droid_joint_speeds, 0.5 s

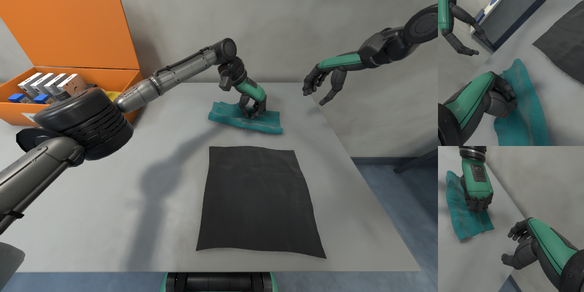R joints 89 70 -62 102 84 -68 5, 583 -293 103, -2 -1 -100, 90 43 -2, 42, tips 15 18 124, 21 75 125, 4 75 125, -13 75 121, -28 78 109. L joints 93 4 -74 53 100 -70 -53, 594 -110 14, 1 0 -100, 9 100 0, 6, tips 15 -38 122, 21 -58 124, 4 -60 124, -13 -61 122, -28 -64 110. Torso joints 142. Base. Head 0 38. Camera 197 0 368, 60 0 -80, 0 -100 0

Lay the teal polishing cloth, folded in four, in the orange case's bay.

[0.00, 0.00, 0.00, 0.00, 0.00, 0.00, 0.00, 0.56, 0.000, 0.000, 0.000, 0.000, 0.000, 0.000, 0.000, 0.000, 0.000, 0.000, 0.000, 0.000, 0.000, 0.000, 0.000, 0.00, 0.01, 0.00, 0.01, 0.00, 0.00, 0.01, 1.00, 0.007, -0.058, -0.022, -0.001, 0.028, -0.009, 0.000, 0.015, -0.006, 0.000, 0.007, 0.000, 0.000, 0.009, -0.002, 0.000, 0.000, 0.000, 0.000, 0.00, 0.00]
